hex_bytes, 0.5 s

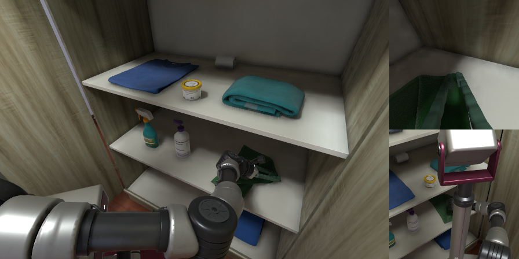R 324 673 524, 83 53 15, 18 -1 -98, 7. Camera 693, -2 61 79, 100 4 0

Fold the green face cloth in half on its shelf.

9027AE73D800800800EA7
